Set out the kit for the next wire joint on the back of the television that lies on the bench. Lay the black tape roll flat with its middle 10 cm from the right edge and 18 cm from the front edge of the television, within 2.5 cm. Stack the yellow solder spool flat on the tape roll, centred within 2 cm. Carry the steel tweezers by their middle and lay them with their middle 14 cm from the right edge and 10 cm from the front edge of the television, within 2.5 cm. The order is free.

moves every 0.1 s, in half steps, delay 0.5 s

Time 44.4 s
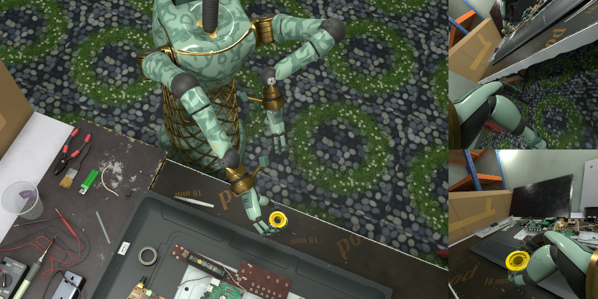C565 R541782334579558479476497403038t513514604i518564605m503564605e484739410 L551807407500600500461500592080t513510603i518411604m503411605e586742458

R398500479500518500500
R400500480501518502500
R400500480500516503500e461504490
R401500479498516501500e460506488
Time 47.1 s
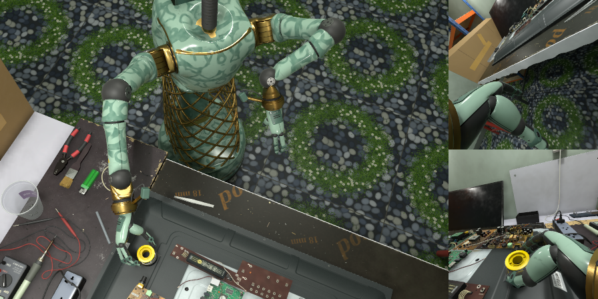C565 R463791315565558451442497419043t513511605i518567605m503566605e444743404 L551807407500600500461500592080t513510603i518411604m503411605e586742458

hold
hold
hold
hold
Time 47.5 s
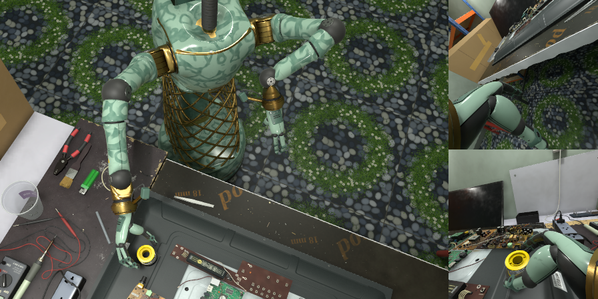C565 R463791315565558451442497419059t513503605i518575605m503576605e444743404 L551807407500600500461500592080t513510603i518411604m503411605e586742458

R505498503
R508500501
R507500502
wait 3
R501492504e505498496 L501494502
R501480504e505486496 L501482502e499484498
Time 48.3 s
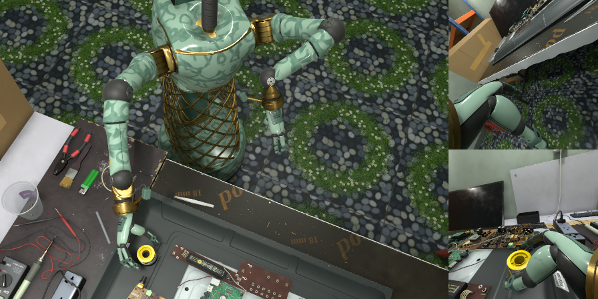C565 R464791314565558451442497419060t513503605i518575605m503576605e445743404 L551807407500600500461500592080t513510603i518411604m503411605e586742458

R501466504e500474497 L500466503e499470498
R501454504e496466498 L501454504e500460500
R501448504e494462499 L501448504e498456501
R501452504e498464497 L500454503e499460498
R502460503e502466496 L501462502e499464496
